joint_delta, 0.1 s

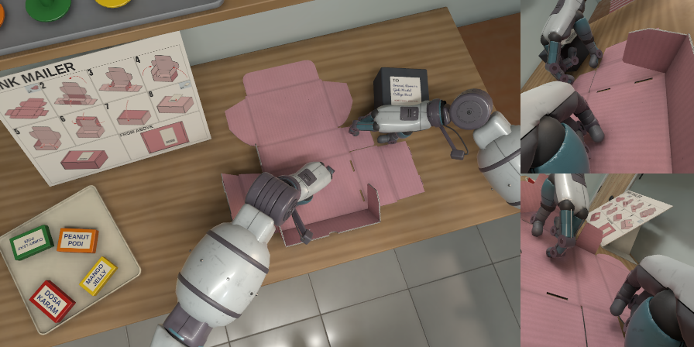R joints 90 37 -52 68 103 -58 -54, 909 -172 17, 13 30 -95, 39 86 33, 34, tips 22 21 139, 23 97 142, 9 54 93. L joints 101 35 -74 88 82 -57 -15, 814 26 10, 1 0 -100, -46 89 0, 34, tips 21 -21 140, 23 -96 141, 8 -54 93. Torso joints 383. Camera 619 225 1007, 26 -10 -96, -29 -96 2

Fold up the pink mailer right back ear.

R501488499490497503499502t501498501i500501501m500500500 L497493494487500498493506t498502501i498492502m500500500
